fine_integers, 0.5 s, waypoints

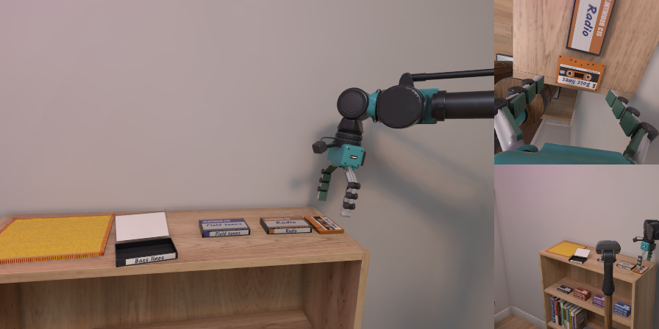R 543 321 49, 0 14 -99, 100 -1 0, 116. Camera -184 709 302, 96 -22 -19, -22 -98 5
54277,32088,4876,-21536,-21412,-1459,11600

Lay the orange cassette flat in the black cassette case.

54616,32050,4395,-21371,-21561,-1528,11600
